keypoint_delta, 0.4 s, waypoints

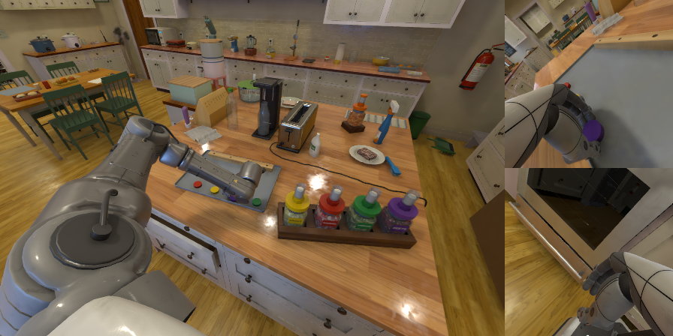R 219 1131 -328, 0 100 0, -23 0 -97, 30, tips 15 28 134, 25 74 135, 6 74 135, -11 74 131. L -84 669 594, 0 100 0, 79 0 -61, 33, tips 14 -25 134, 26 -75 135, 7 -74 135, -11 -44 69. Base. Head 35 40. Camera 1603, 0 65 76, 100 0 0

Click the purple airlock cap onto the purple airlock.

R500500500499500495501500504t500500500i500500500 L506453499486499507514499491t502478494i499511497m500511496r500500496 B500500500
